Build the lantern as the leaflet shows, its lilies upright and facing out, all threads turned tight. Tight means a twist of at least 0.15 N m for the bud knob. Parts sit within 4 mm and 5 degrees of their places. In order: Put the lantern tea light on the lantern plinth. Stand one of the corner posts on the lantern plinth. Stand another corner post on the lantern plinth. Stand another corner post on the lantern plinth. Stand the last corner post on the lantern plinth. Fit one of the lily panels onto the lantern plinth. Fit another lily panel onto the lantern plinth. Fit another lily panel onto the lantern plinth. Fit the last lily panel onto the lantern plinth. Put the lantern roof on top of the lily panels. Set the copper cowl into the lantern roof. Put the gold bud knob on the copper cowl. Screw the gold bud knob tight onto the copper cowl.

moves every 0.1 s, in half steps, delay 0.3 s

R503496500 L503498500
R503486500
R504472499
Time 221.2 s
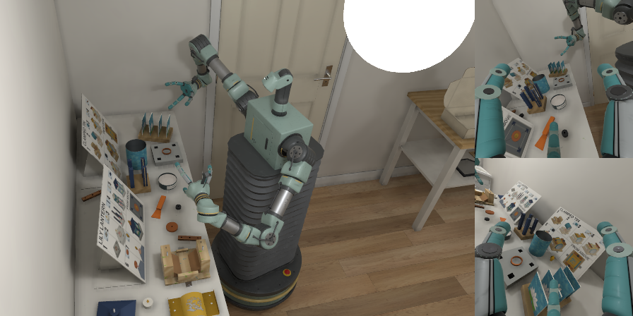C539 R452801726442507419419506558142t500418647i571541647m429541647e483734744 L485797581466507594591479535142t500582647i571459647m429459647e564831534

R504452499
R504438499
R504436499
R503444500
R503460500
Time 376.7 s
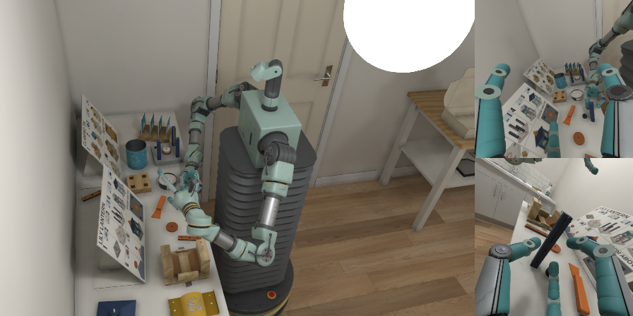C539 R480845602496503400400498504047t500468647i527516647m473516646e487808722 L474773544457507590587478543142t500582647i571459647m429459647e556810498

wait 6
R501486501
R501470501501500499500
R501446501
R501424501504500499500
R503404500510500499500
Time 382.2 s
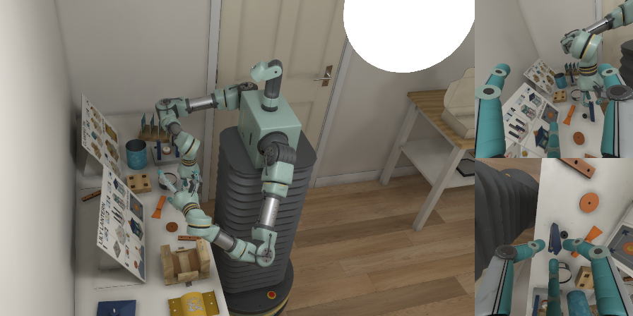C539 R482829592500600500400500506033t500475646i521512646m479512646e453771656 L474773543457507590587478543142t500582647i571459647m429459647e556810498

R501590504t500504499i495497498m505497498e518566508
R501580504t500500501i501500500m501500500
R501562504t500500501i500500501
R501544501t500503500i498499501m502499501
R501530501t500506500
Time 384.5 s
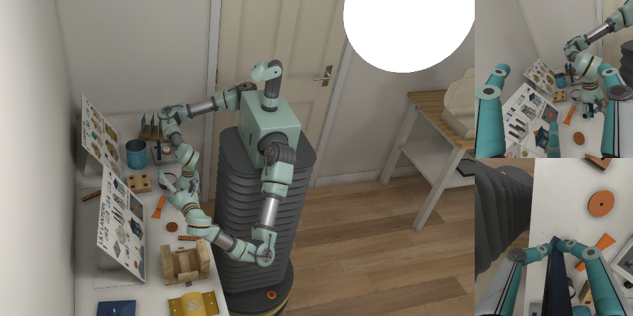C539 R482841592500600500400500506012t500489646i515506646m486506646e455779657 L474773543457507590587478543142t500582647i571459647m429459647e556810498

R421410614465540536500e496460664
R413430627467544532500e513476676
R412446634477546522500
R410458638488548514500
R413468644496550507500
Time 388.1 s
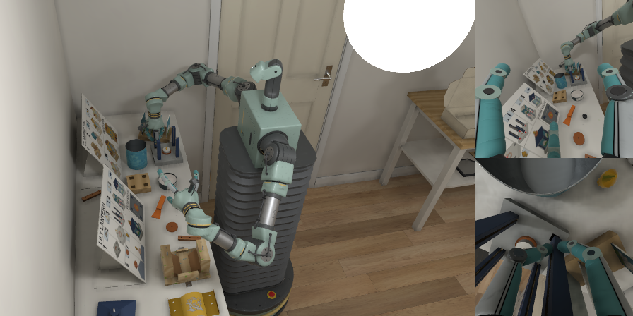C539 R431844693500600501469499595012t500490645i514508646m486508646e482770740 L474773544457507590587478543142t500582647i571459647m429459647e556810498

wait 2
R501500499497500500500
R501504499494500500500
R503504500493502498500
R503504500
hold
Rm520495489
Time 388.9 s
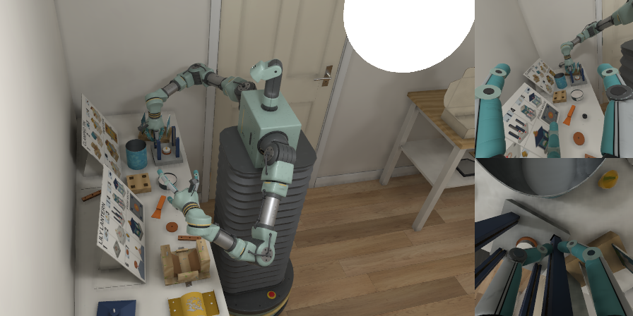C539 R431845692500600500469500595012t500490645i514508646m486508646e482770740 L474773544457507590587478543142t500582647i571459647m429459647e556810498

Rt500505497i480496489
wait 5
R503498500t500505498
R503502500
R503506500
R503510500i479496489
R503514500
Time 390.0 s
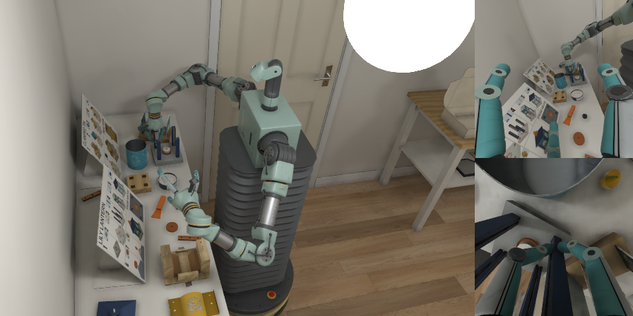C539 R431845692501600497470503595013t500489645i514508646m486508646e482770740 L474773544457507590587478543142t500582647i571459647m429459647e556810498

R503518500
R503518500m521496489
R503516500
R503512500
Rt500504498
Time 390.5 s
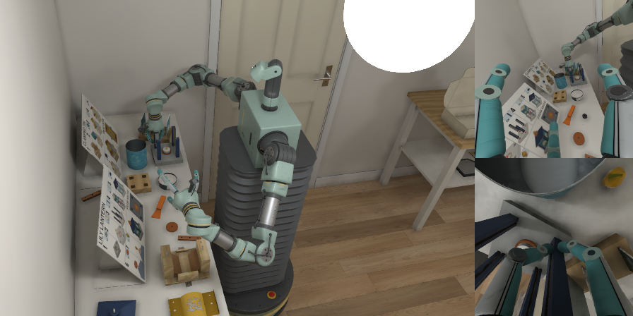C539 R431848692501600497470503595012t500489646i514508646m486508646e482771740 L474773544457507590587478543142t500582647i571459647m429459647e556810498

R503502500
hold
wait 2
Rt500503498i485495492m515495492
Rt500501500i494499498m506499498
Rt500499500i501500500m499500500
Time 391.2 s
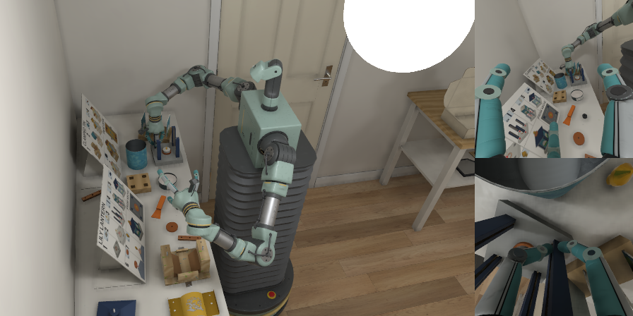C539 R431851692501600497470503595014t500489646i515508647m486508647e482773739 L474773544457507590587478543142t500582647i571459647m429459647e556810498

Rt500498500i501501500m498501500
Rt500497500i502502500m498502500
Rt500496500i503503500m497502500
Rt500486501i510507500m490506500
Rt500486501m492505500
Ri505503500
Rt500495500
hold
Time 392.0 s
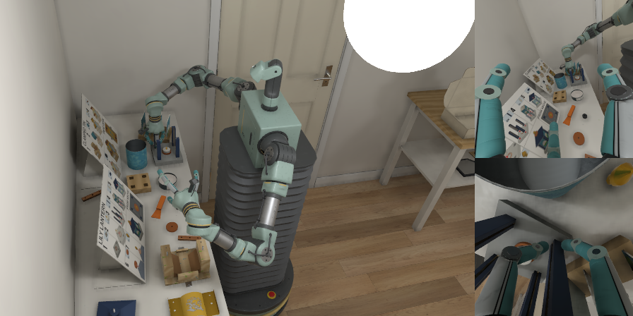C539 R431851692501600497470503595032t500479647i522513647m479512647e482773739 L474773544457507590587478543142t500582647i571459647m429459647e556810498

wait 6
R501492499
R501482499
R501466499
R501452501
R501432501
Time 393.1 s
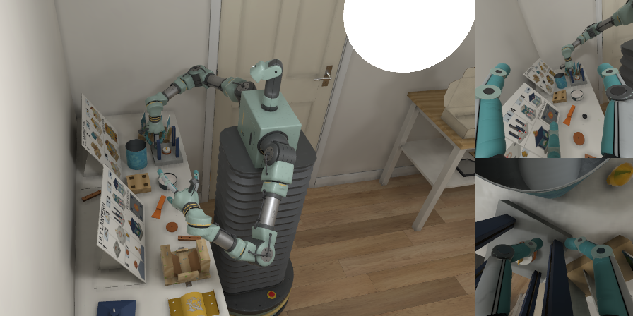C539 R431850692501600497470503595042t500471647i525514647m475515647e482773739 L474773544457507590587478543142t500582647i571459647m429459647e556810498

R503414500
R503400500
R503396500
R503404500
R500416503500498500500
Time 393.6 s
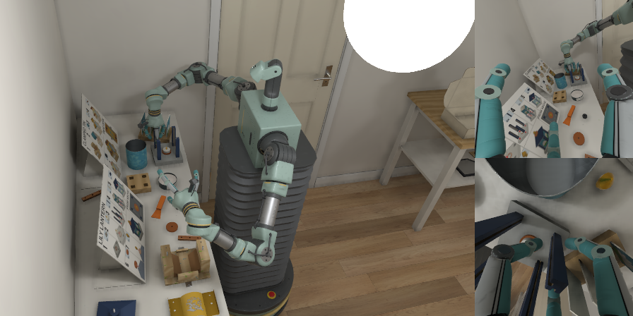C539 R431839692501600497470503595042t500471647i525514647m475515647e482769741 L474773544457507590587478543142t500582647i571459647m429459647e556810498

R492430518503496506500
R479444539505494514500
R461458573513492531500
R444472603517488541500t500505500i496498500m504498500
R430488624513486526500i495497500m505497500
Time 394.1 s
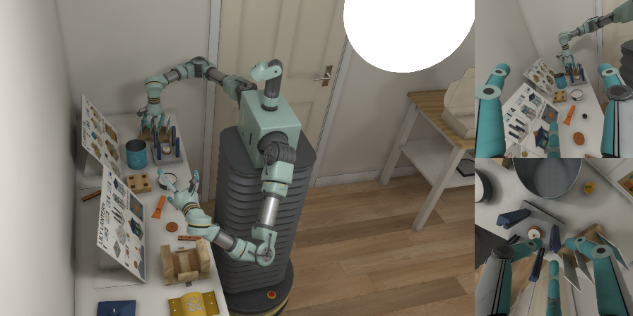C539 R430823694499600498469502595042t500471647i525514647m475515647e483762742 L474773544457507590587478543142t500582647i571459647m429459647e556810498

R425502632506484500500t500505500
R425520627498486477500t500505500i495497500m505497500
R431536610492486469500t500503500i498499500m502498500
R450542581494490473500t500504499i494497498m505497498
R470540550t500502500i498499500m502499500
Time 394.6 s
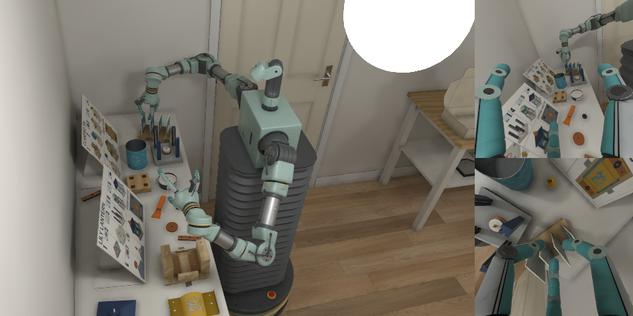C539 R418819714486599504462491592031t500476647i521512647m480512647e489759747 L474773544457507590587478543142t500582647i571459647m429459647e556810498

R488530528499496493500t500504499i495497498m505497498
R498518513t500501501i500500501m500500501
R501508507
Rt500499500
hold
